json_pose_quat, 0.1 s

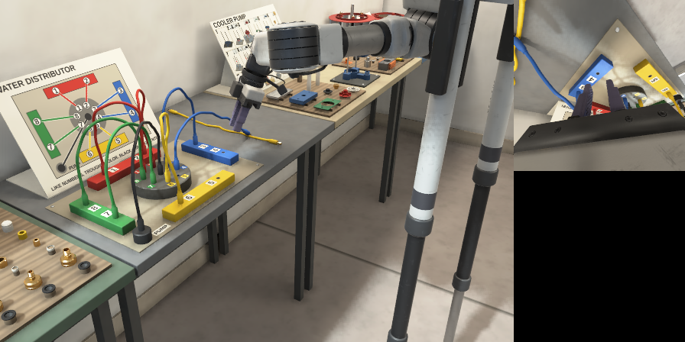R 649 215 110, 20 32 -93, -89 45 -3, 26. Base. Camera -303 1047 641, 64 -61 -47, -70 -72 -2
{"arm": {"position": [0.649, 0.215, 0.110], "rotation": [0.172, -0.517, 0.834, 0.087], "gripper": 0.026}, "base": [0.000, 0.000, 0.000]}

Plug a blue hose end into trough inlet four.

{"arm": {"position": [0.660, 0.178, 0.111], "rotation": [0.119, -0.573, 0.808, 0.068]}}
